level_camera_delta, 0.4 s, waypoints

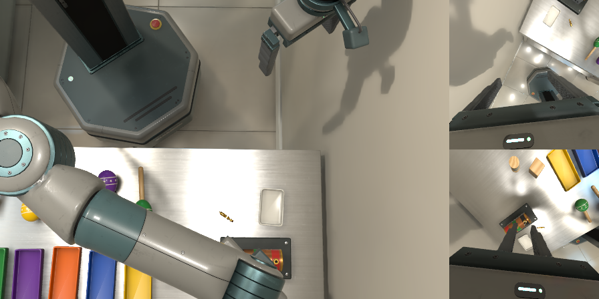R 34 805 -87, 0 100 0, -70 0 71, 36. L 128 683 301, 0 100 0, -82 0 -57, 128. Camera 963, 0 99 17, 100 0 0

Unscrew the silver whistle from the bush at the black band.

R500500500500541500500 L500500500500500500500
